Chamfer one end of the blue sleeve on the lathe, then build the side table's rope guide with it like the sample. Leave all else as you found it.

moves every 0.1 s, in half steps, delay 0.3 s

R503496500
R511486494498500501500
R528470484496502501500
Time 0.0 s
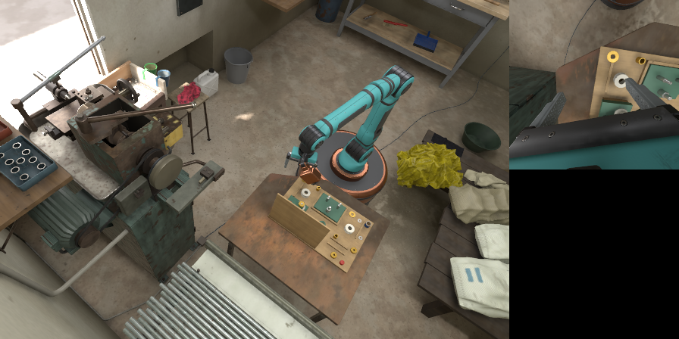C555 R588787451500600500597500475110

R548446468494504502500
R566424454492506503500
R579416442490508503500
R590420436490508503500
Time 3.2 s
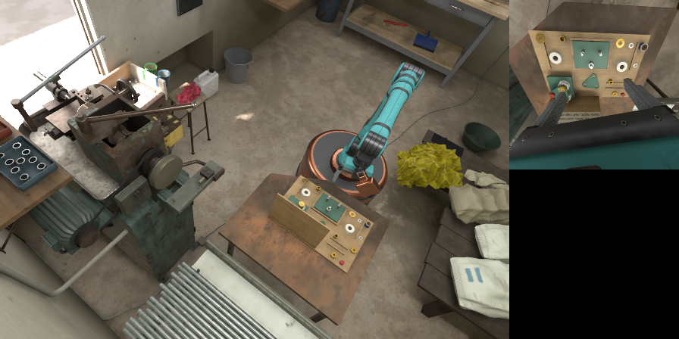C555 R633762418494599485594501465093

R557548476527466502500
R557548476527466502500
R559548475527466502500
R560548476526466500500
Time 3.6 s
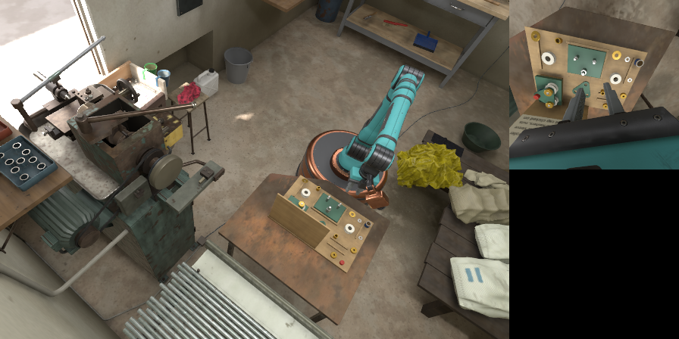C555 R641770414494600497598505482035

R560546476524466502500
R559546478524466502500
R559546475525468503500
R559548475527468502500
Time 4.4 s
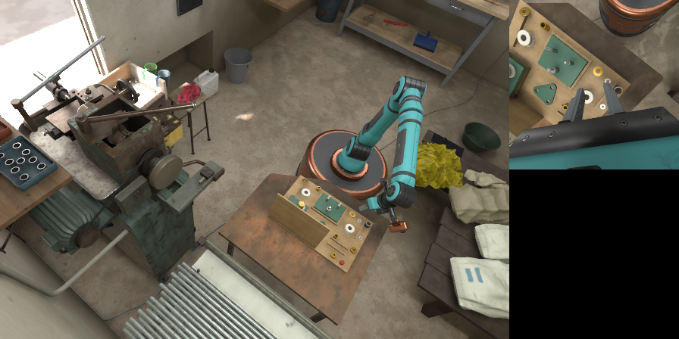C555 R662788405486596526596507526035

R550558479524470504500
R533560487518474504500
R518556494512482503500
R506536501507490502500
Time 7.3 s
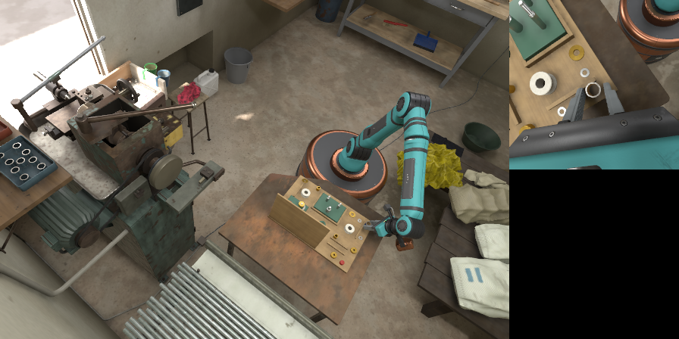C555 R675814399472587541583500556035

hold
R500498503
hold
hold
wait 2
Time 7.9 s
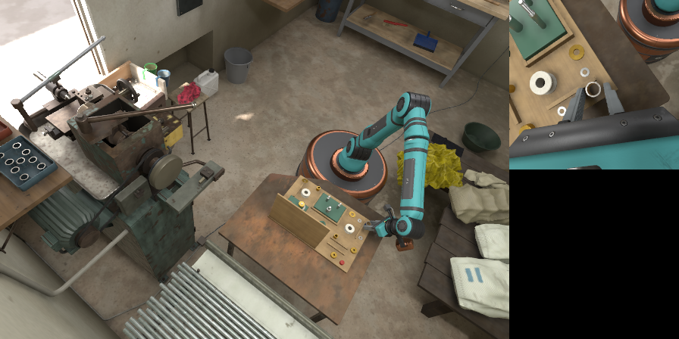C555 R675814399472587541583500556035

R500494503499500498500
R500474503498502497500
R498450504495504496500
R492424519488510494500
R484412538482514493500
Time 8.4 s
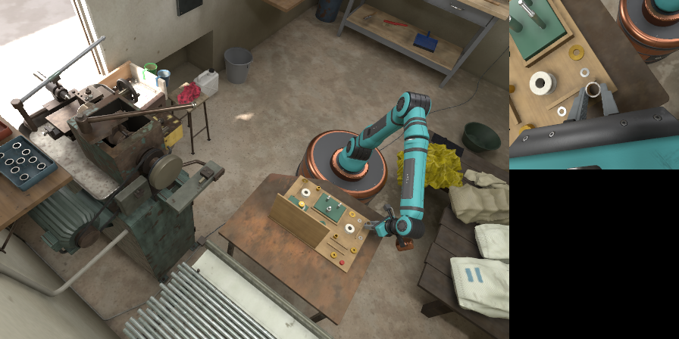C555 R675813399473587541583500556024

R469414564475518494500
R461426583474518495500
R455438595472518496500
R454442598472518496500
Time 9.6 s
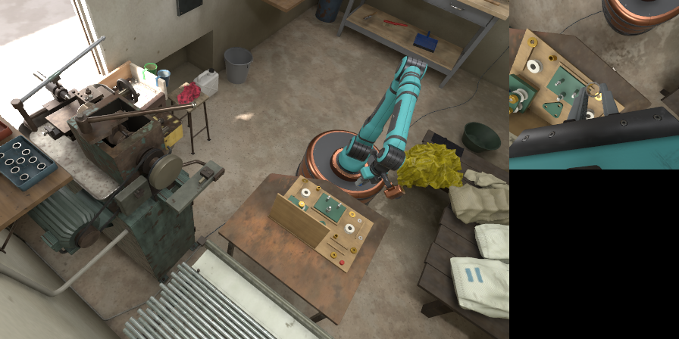C555 R657780437488599506596510527024

R456442600472520496500
R456442600472520496500
R454442601472520496500
R453442599472520496500
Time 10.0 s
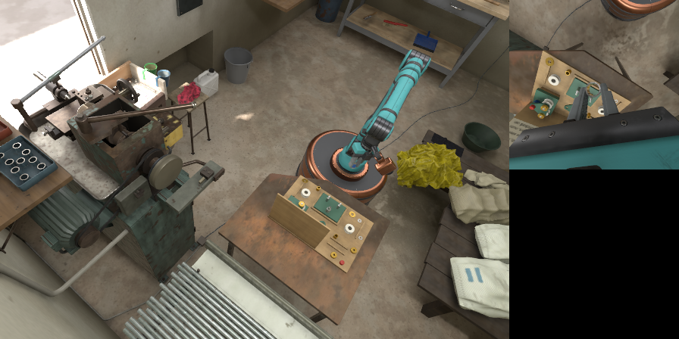C555 R649770454491599489599511513024

R453444599472520496500
R454444598472520496500
R455446595473518498500
R456446594473518498500
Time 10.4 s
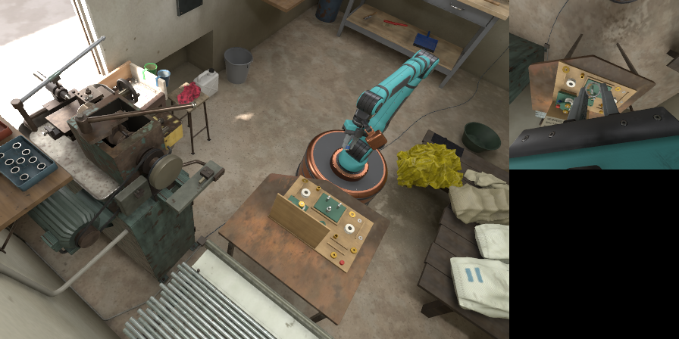C555 R639759474491595470600508497024

R457448591475518497500
R457448591475518497500
R461452583478516497500
R467460571480514497500
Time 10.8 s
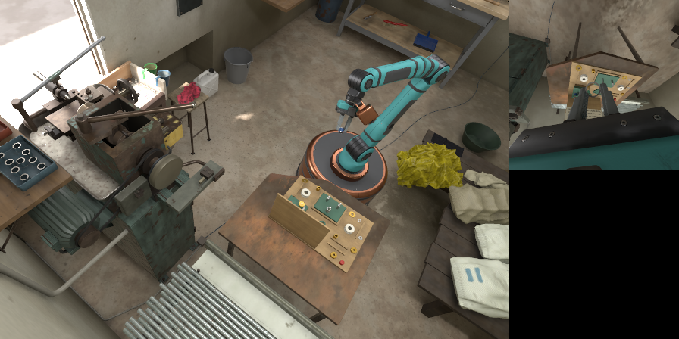C555 R632751489489589456599505486024

R477472548489510499500
R487486525
hold
hold
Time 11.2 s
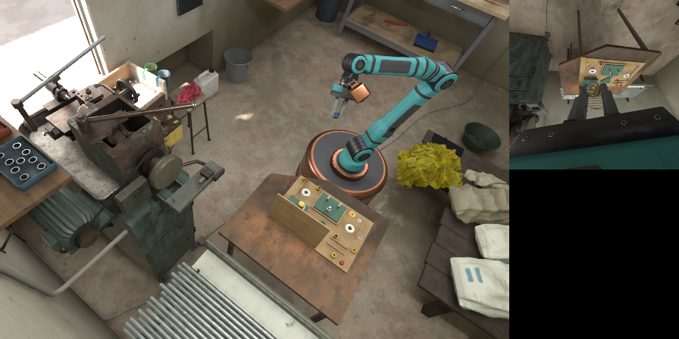C555 R626742504486582445597500476024

hold
hold
hold
R501500504499500498500
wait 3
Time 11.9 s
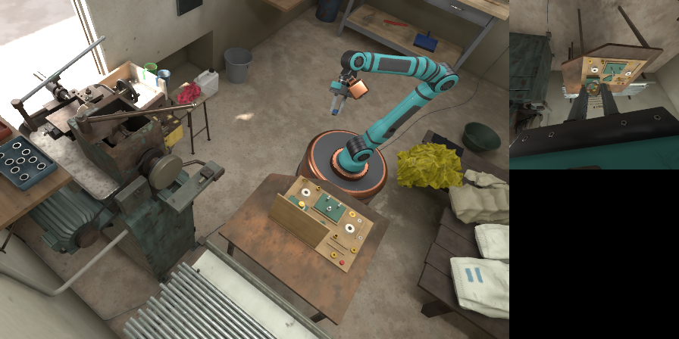C555 R625742505485582445597500475024

hold
B501497499
B504493498
B506487497
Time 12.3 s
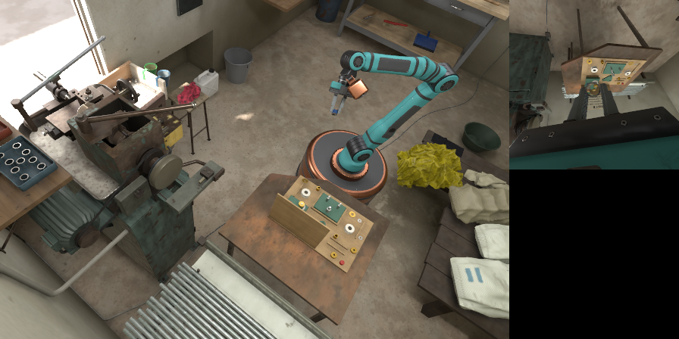C555 R625742505486582444597500475024

B508482495
B511477494
B513473493
B515468491
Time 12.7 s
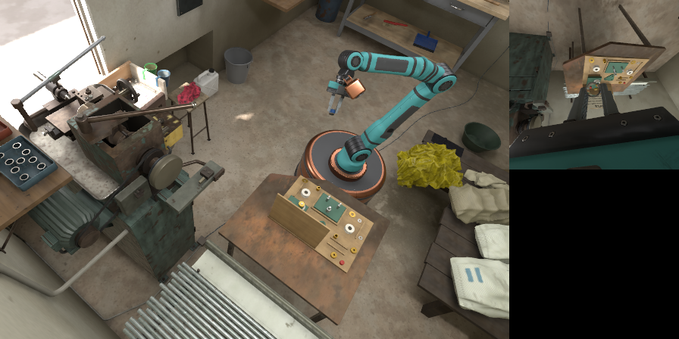C555 R621742505485582445597500474024

B517464490
B519459489
B521455488
B522452487
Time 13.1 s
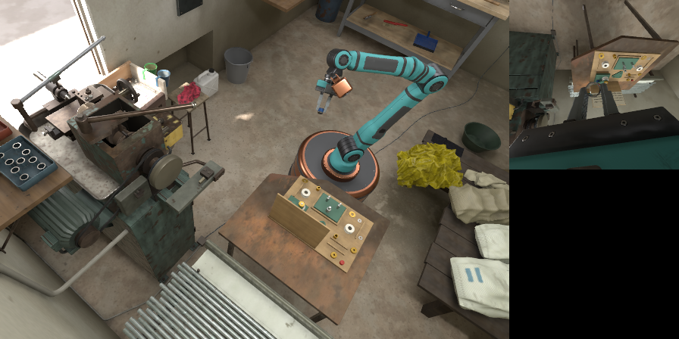C555 R605742505484582445596500472024

B524449486
B526445485
B527442485
B528440484
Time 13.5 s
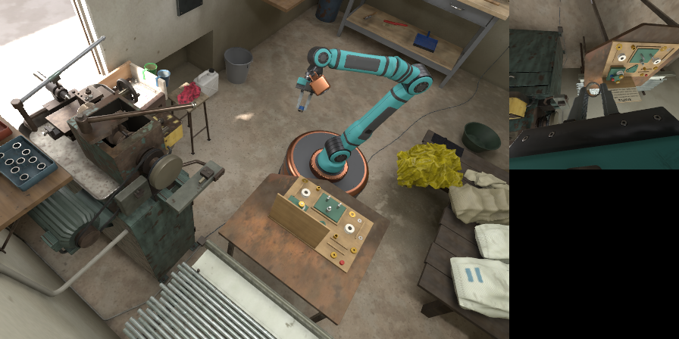C555 R582742505482582446595500469024

B528438483
B529436482
B530434482
B531433482
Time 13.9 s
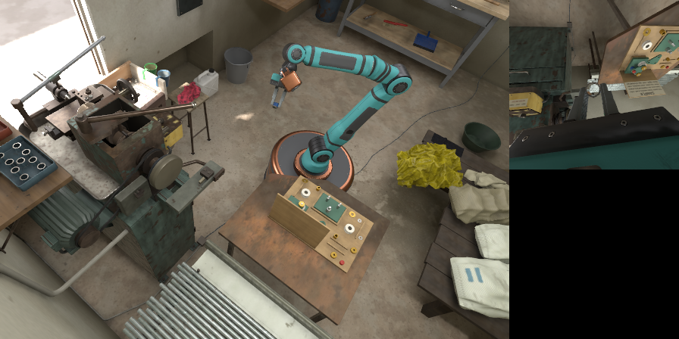C555 R551742507480582446593500464024

B531433482
B531432482
R501498502 B531432482
B531433482
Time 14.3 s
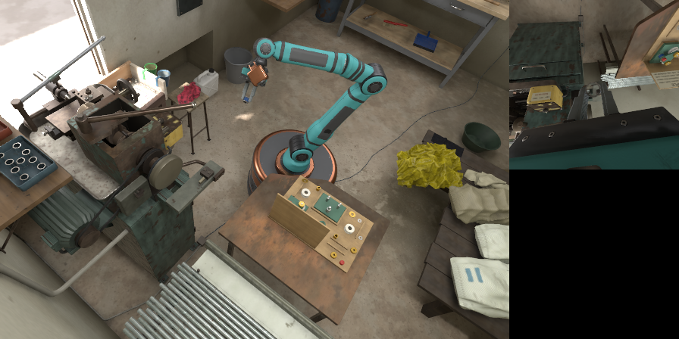C555 R512742512476582448591500458024

B531434482
B530435483
B529437483
B528439483
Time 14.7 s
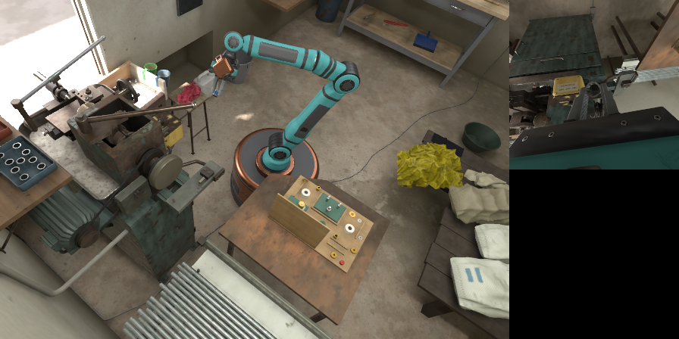C555 R482742517474582449589500454024

B527441484
B526443485
B525447486
B523450486
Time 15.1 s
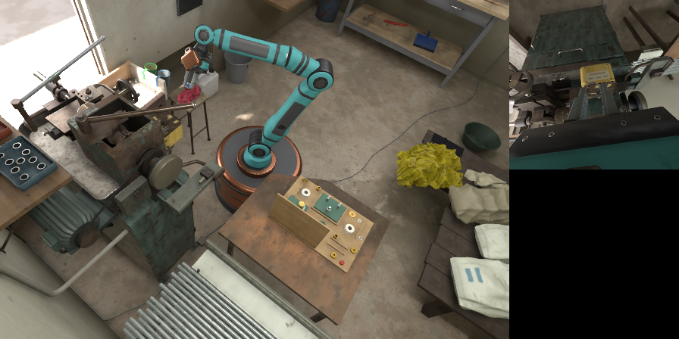C555 R450742524471582450586500450024

B521454487
B520457489
B518462490
B516466491
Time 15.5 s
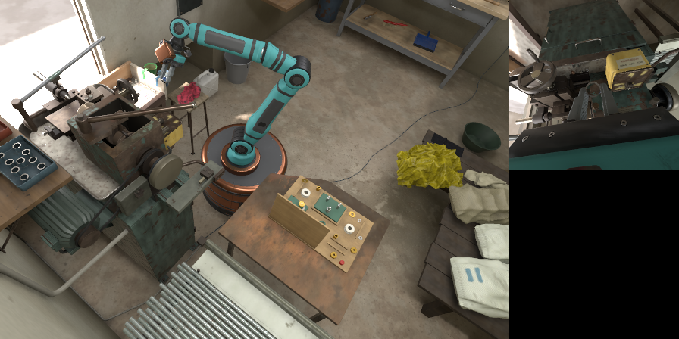C555 R421742533469582452584500446024

B514471492
B512475493
B510480494
B507485496
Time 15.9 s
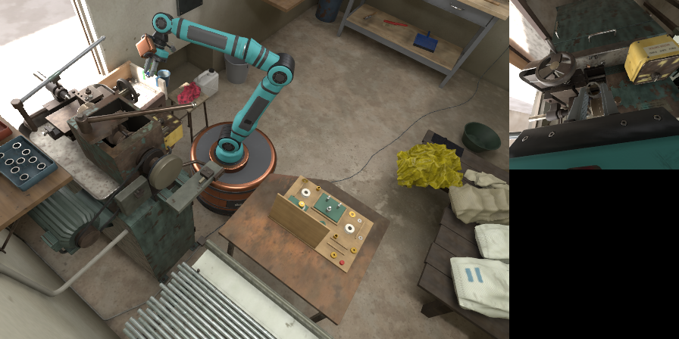C555 R405742538468582453583500444024

B505490497
B502495499
hold
hold
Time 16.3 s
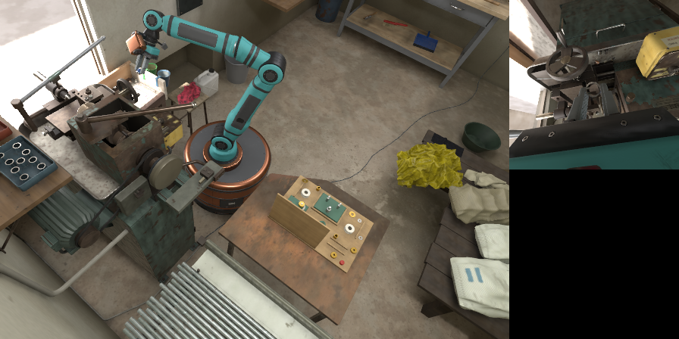C555 R396742541467582453582499442024

hold
hold
hold
hold
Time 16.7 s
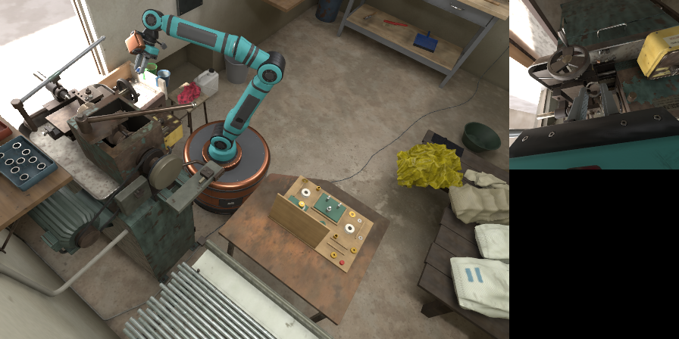C555 R396742541467582453582500442024

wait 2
R485504491494500505500
R469510479487500510500
R445520464478500514500
R429526454470500520500
R418530447466502524500
R415532442465502527500
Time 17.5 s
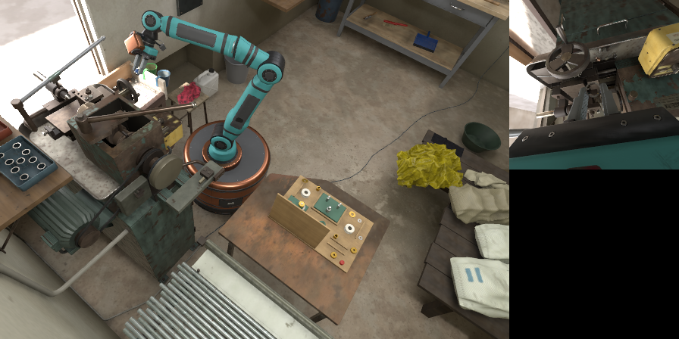C555 R392743538464579450582500442024

R415538439468502524500
R419542441471502522500
R438544449479500516500
R459542461489500509500
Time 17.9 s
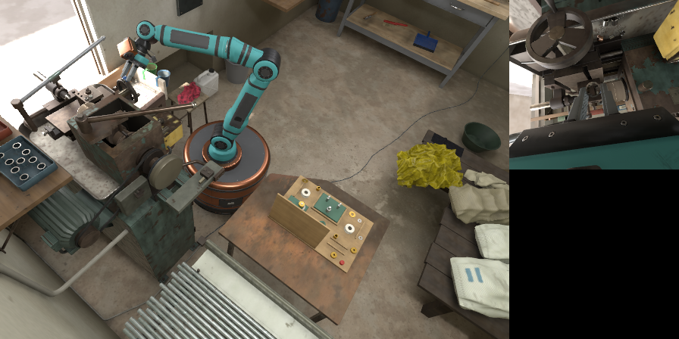C555 R379748530456564437581499442024

R482526476
R494512489
hold
hold
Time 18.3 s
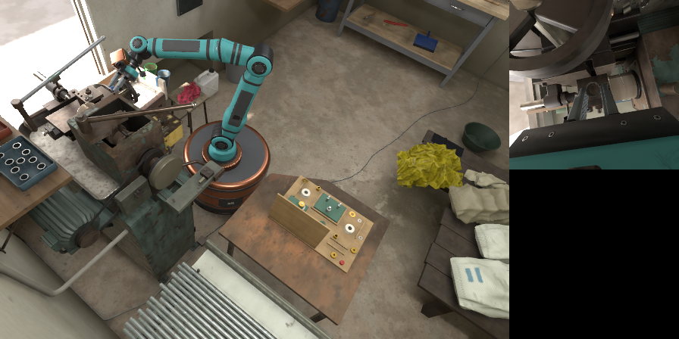C555 R367757520450550430581500442024

hold
hold
hold
R503496500
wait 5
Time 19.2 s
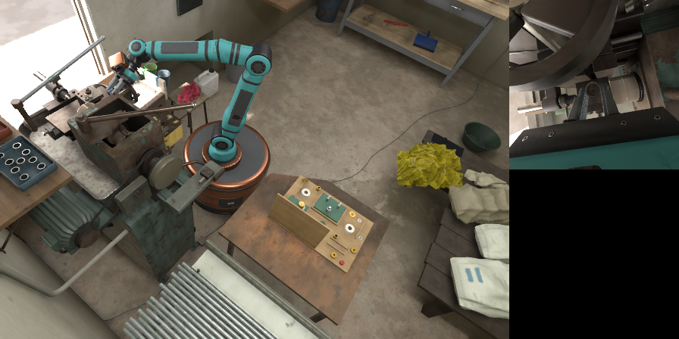C555 R366758519449550430581500442024

hold
R499506496
R495514491
R495520491
R496518495
R500512500
hold
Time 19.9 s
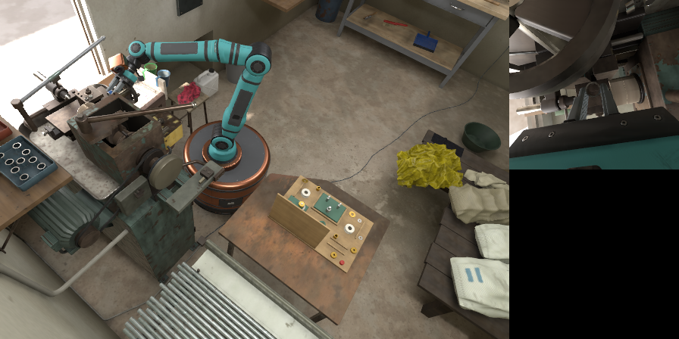C555 R366760518449550430581500442024

hold
hold
R501498502500500500514
hold
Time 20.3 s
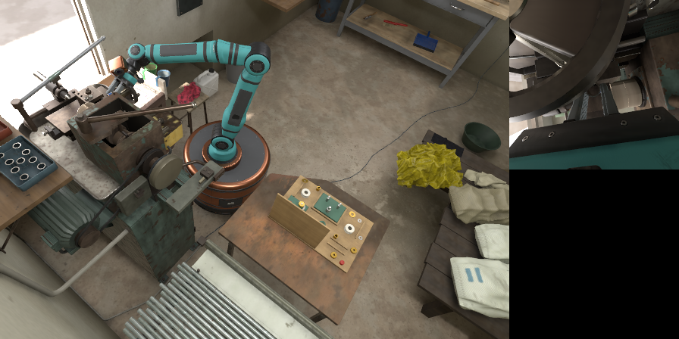C555 R365762517449550430581500442024

hold
hold
R504494502
R512482516
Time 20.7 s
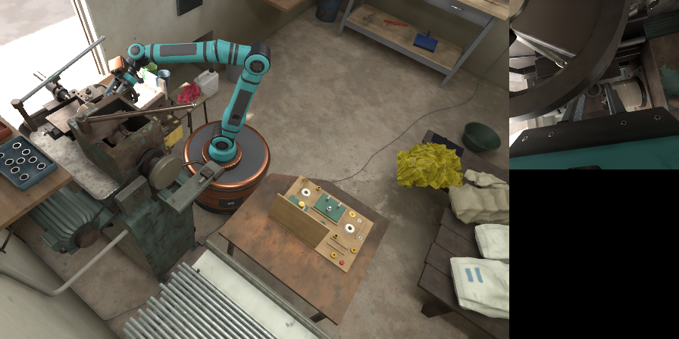C555 R365762517449550430581500442038

R524468534
R540464565503500498500
R552470591508500494500
R560478610511500491500
R563482618513500490500
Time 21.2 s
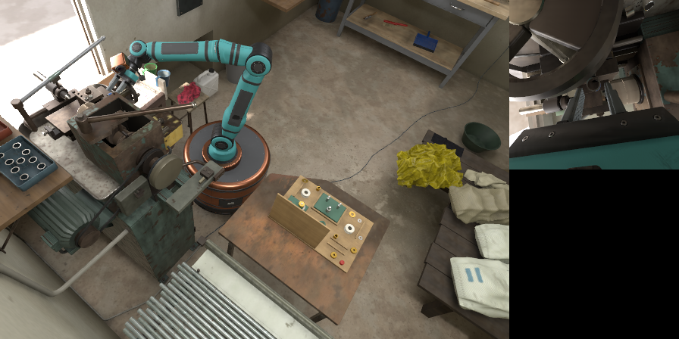C555 R367759521450550430581500442038

R564486622514500489500
R562496619515500491500
R551528602514500492500
R539566576510500493500
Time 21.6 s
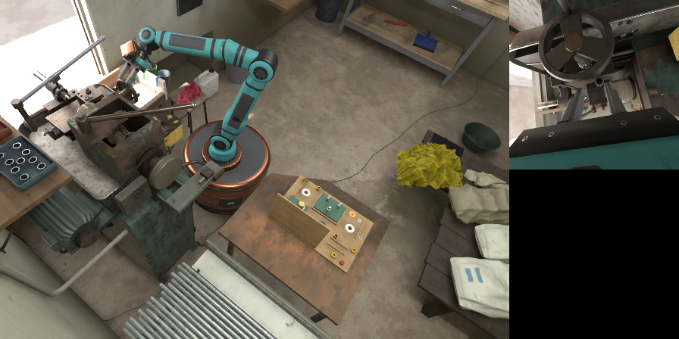C555 R379754543453558434581500442038

R519604541
R504624515
R494626495
R488616484
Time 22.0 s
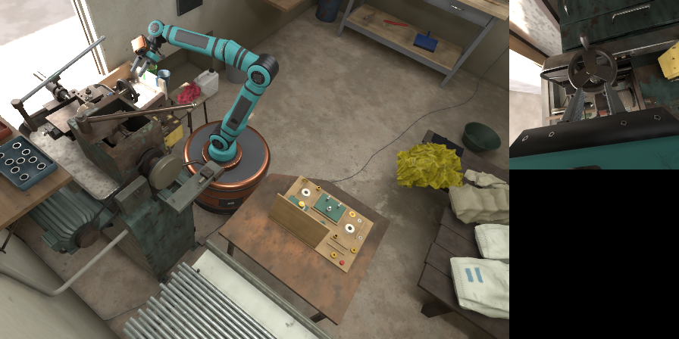C555 R386761557455563437581500442038

R480594475
R477570467
R475550464
R478540464
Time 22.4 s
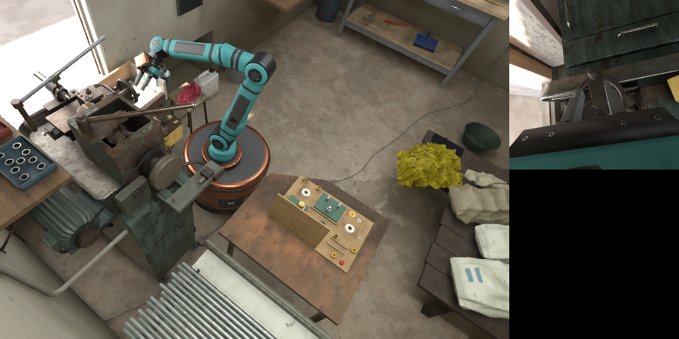C555 R385783555455564437581500442038

R484524477
hold
hold
hold
